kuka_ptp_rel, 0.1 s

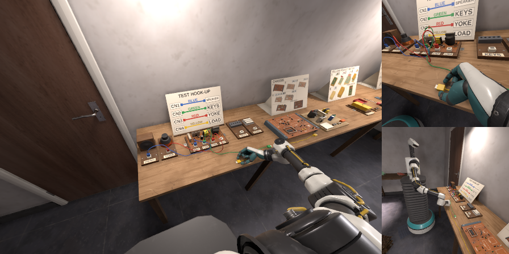R joints 0 56 64 118 -61 -31, 377 -468 14, 1 71 -70, 100 -1 0, 13, tips 15 27 124, 15 66 125, 6 44 74, -10 41 66, -22 39 60. Torso joints 387. Base. Head -20 42. Camera 77 -35 694, 69 -25 -68, -34 -94 0

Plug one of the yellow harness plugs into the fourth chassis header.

GRIP(11.9)
SET_thumb({thumb_x 0.7, thumb_y 2.6, thumb_z -0.1})
SET_index({index_x 0.5, index_y -2.1, index_z 0.1})
